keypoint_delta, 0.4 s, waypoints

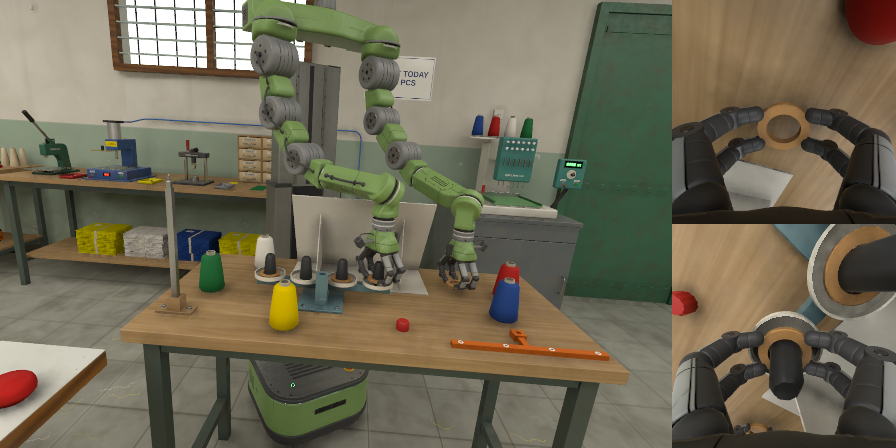R 139 393 910, 0 100 0, -60 0 80, 39, tips 19 -27 131, 18 28 130, -18 29 130, -18 -27 130. L 393 437 1009, 1 100 0, 29 0 -96, 40, tips 18 28 131, 18 -28 130, -18 -28 131, -18 27 131. Base. Camera 452, 1 25 97, 100 -6 0

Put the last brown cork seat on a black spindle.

R500501500497501503502501496t500499500 L500500500496500515504500485t500495498i500506498m500506498r500494498 B500500500
